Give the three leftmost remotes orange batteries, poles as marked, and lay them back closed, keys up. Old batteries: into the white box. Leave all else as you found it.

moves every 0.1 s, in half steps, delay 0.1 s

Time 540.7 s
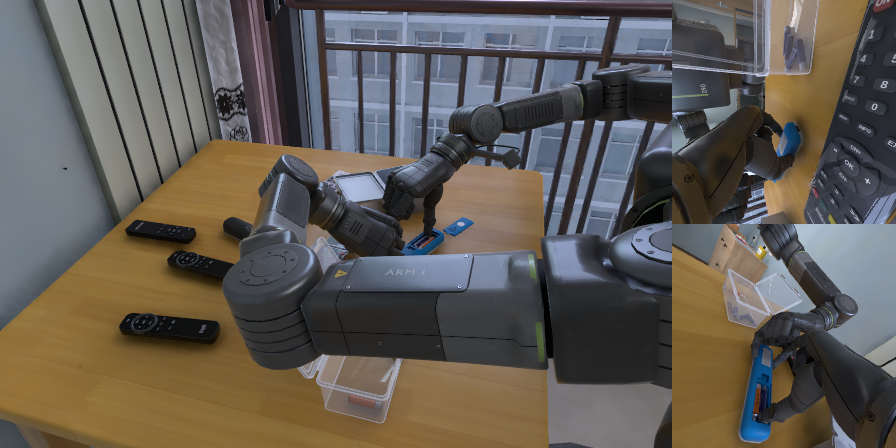C535 R523631428468592477426461445070t515485620i515597626m506544574r490540566l479539560e628595481 L517639418547576544432500573014t514469623i514424624m507455563r490457556l478458551e484589343

R502496494t502504501i500502499
R502494494t500505501
R502492494t501505502i500503499
R503490497t503506502
R501490496t503507502i501504499
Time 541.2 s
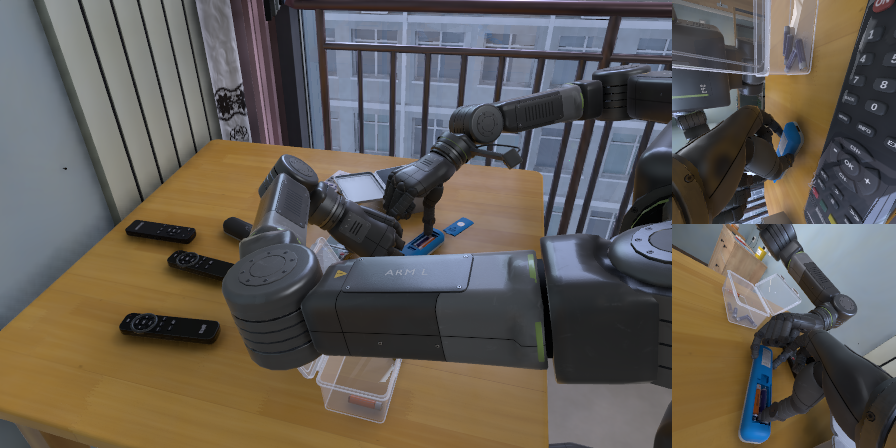C535 R524631428468592476426460445069t515486620i514596626m506544574r490540566l479539560e628595481 L517639418547576544432500573014t514469623i514424624m507455563r490457556l478458551e483589342

R501490496t500506502i501504499
R502490499t498504502i501504499
R502490499499500502500i502505500
R502490499t501501501
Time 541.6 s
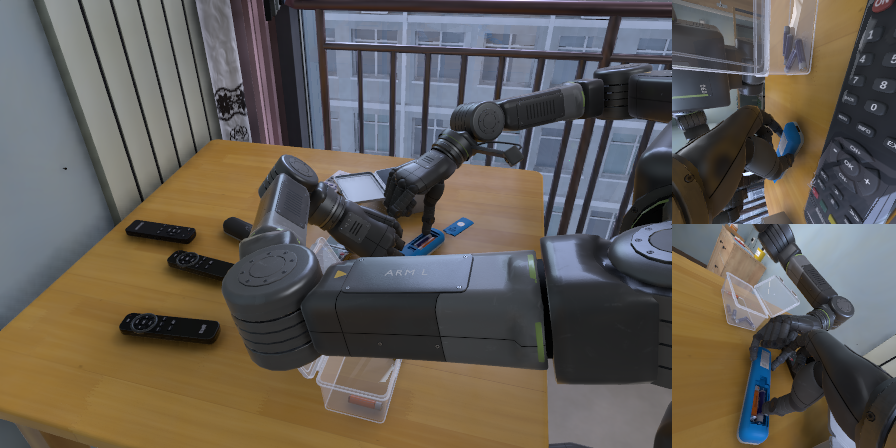C535 R524629428468592476426460446062t516494623i514597625m506544574r490540566l479539560e629594481 L517639418548576544432500573014t513469623i514424624m507455563r490456556l478458551e483589342

R502492499t500501500
Ri502503499
R501496496t499500500
hold
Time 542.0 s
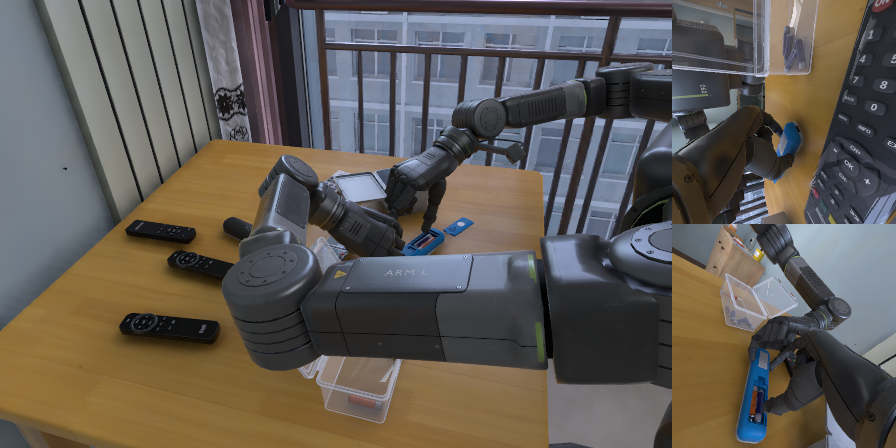C535 R524628429467591476426459446061t516495624i515599626m506544574r490540566l479539560e629594481 L517639418547576544432500573014t513469623i514424624m507455563r490457556l478458551e483589342

Ri502504498
Ri502504497
hold
Ri502505496
hold
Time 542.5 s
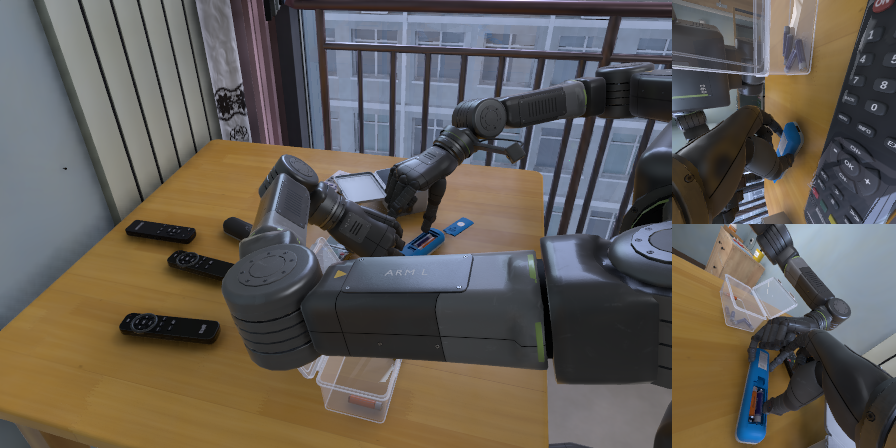C535 R524628429467591476426459446060t515495624i515597625m506544574r490540566l479539560e629594481 L517639418547576544432500573014t513469623i514424624m507455563r490457556l478458551e483589342

Ri501506499
hold
Ri501505500
Ri501505500
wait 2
R499502498504502493500i502504500
